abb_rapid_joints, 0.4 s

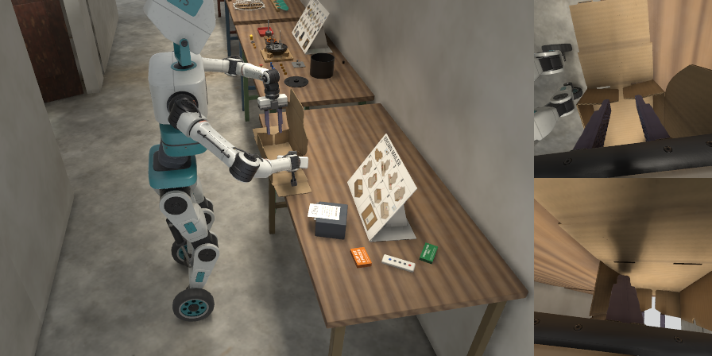R joints 63 51 -95 91 -42 26 -80, 502 -84 847, 24 81 -53, -96 29 0, 0. L joints 66 32 -69 103 -106 94 -21, 446 94 904, 3 -13 -99, 100 6 2, 45. Torso joints 386. Base. Camera 86 -1776 2039, 14 79 -60, 98 -18 -1
T_ROB_R: MoveAbsJ [63.1,51.1,-94.5,91.1,-42.2,26.3,-80.2], vmax, fine, tool0;
T_ROB_R: g_MoveTo 0.0;
T_ROB_L: MoveAbsJ [66.1,32.2,-69.4,103.2,-106.5,93.5,-20.9], vmax, fine, tool0;
T_ROB_L: g_MoveTo 45.3;
Set_torso [386.5];
Set_base [0.0,0.0,0.0];

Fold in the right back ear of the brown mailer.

T_ROB_R: MoveAbsJ [64.9,55.0,-93.5,89.3,-43.1,39.3,-85.0], vmax, fine, tool0;
T_ROB_L: MoveAbsJ [64.8,32.0,-70.6,101.5,-107.4,92.5,-22.0], vmax, fine, tool0;
T_ROB_L: g_MoveTo 48.7;
Set_torso [385.3];
Set_base [0.1,0.0,0.0];
